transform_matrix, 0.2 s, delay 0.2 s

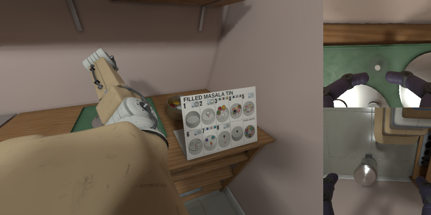R 273 -212 125, 0 0 -100, 0 100 0, 126, tips 0 -74 146, 0 74 147. L -112 861 88, -1 28 -96, 100 4 0, 24, tips 0 20 130, 0 -20 130. Base. Head 75 35. Camera 44 88 501, 22 78 -58, 96 -27 0
right matrix: -1.000 0.001 -0.002 0.273 0.001 1.000 0.001 -0.212 0.002 0.001 -1.000 0.125; gripper: 0.126; thumb: 0.000 -0.074 0.146; index: 0.000 0.074 0.147
left matrix: -0.034 0.999 -0.007 -0.112 0.960 0.035 0.276 0.861 0.276 0.003 -0.961 0.088; gripper: 0.024; thumb: 0.000 0.020 0.130; index: 0.000 -0.020 0.130
base: 0.000 0.000 0.000
head: 1.301 0.618

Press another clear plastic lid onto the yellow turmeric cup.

left matrix: -0.034 0.999 -0.011 -0.112 0.960 0.035 0.278 0.861 0.278 -0.001 -0.961 0.073; thumb: 0.000 0.021 0.130
head: 1.299 0.619
